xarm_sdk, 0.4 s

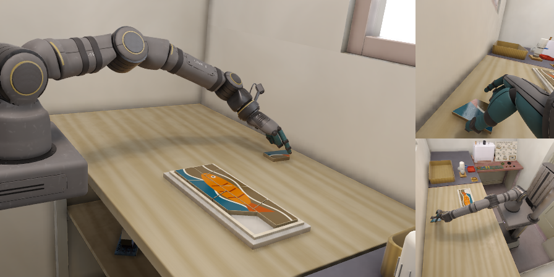R 721 -57 37, 59 -5 -81, -8 -100 0, 47, tips 13 -1 105, 13 79 106, 6 37 63. Base. Camera -73 -901 431, 52 79 -33, 85 -52 8
arm.set_servo_cartesian([720.7, -57.4, 36.9, 179.8, -36.0, -4.5])
arm.set_gripper_position(492)
arm.move_thumb(12.6, -1.3, 104.7)
arm.move_index(12.7, 79.4, 105.7)
arm.move_middle(5.5, 36.6, 62.6)
base.move(0.0, 0.0, 0.0)

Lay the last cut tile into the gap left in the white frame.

arm.set_servo_cartesian([720.6, -56.8, 25.8, 180.1, -36.0, -4.3])
arm.set_gripper_position(465)
arm.move_thumb(12.6, 1.7, 104.7)
arm.move_index(12.7, 77.4, 105.7)
arm.move_middle(5.5, 36.6, 62.7)
